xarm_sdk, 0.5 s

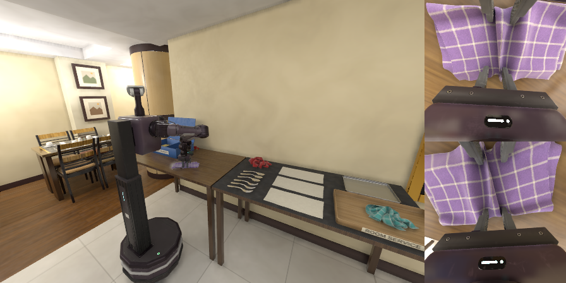R 397 -95 15, 11 6 -99, 47 -88 0, 30. L 492 -47 17, -10 -6 -99, -47 88 0, 30. Base. Camera -658 -1126 656, 80 54 -26, 55 -83 -3
right.set_servo_cartesian([397.3, -94.6, 15.3, -179.9, -6.9, 28.3])
right.set_gripper_position(229)
left.set_servo_cartesian([492.2, -46.9, 17.0, -179.7, -6.8, -152.0])
left.set_gripper_position(230)
base.move(0.0, 0.0, 0.0)

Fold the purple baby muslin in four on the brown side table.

right.set_servo_cartesian([396.9, -95.2, 14.4, -179.8, -6.9, 28.0])
right.set_gripper_position(402)
left.set_servo_cartesian([491.7, -45.3, 13.9, -179.8, -7.0, -152.0])
left.set_gripper_position(404)
base.move(0.0, 0.1, 0.0)
